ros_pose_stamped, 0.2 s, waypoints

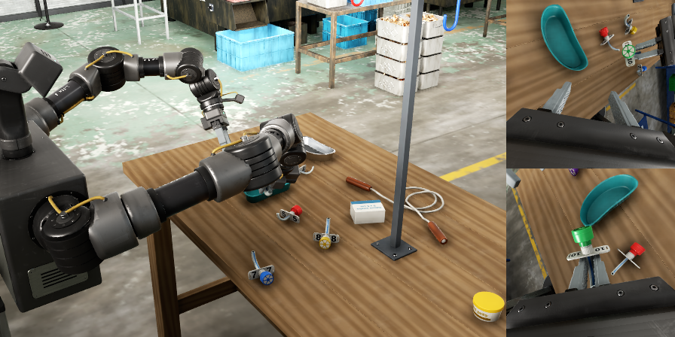R 667 -18 911, 2 57 -82, 92 -32 -20, 13. L 665 175 958, 0 -57 -82, -58 -67 47, 70. Base. Camera -196 -1289 1749, 49 75 -45, 83 -55 -2
right_pose: {position: {x: 0.6672, y: -0.0182, z: 0.9108}, orientation: {x: -0.794, y: -0.529, z: -0.175, w: 0.242}}
right_gripper: {position: 0.0127}
left_pose: {position: {x: 0.6654, y: 0.1752, z: 0.9576}, orientation: {x: 0.909, y: -0.288, z: 0.090, w: 0.287}}
left_gripper: {position: 0.0700}
base: {forward: 0.0000, left: 0.0000, turn_left: 0.000}

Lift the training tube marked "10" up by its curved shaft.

right_pose: {position: {x: 0.6726, y: 0.0243, z: 0.9170}, orientation: {x: -0.743, y: -0.579, z: -0.213, w: 0.258}}
right_gripper: {position: 0.0000}
left_pose: {position: {x: 0.6727, y: 0.1721, z: 0.9738}, orientation: {x: 0.886, y: -0.319, z: 0.113, w: 0.318}}
